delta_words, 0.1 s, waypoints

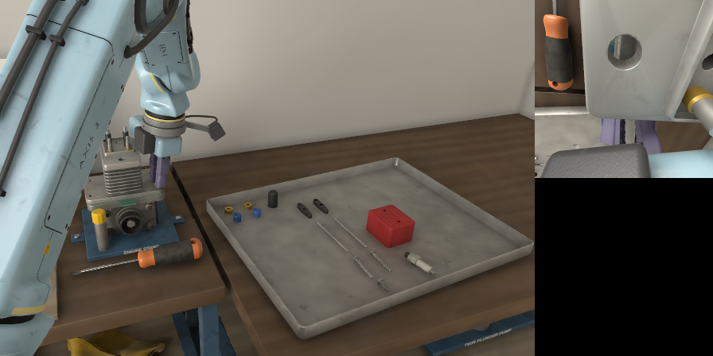R -169 402 726, -14 99 -2, -64 -8 76, 9. Base. Camera 507, 1 48 88, 100 -3 0

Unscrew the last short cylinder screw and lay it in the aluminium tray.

R right 1 down 2 away 1 cw 1 close 9 B500500499
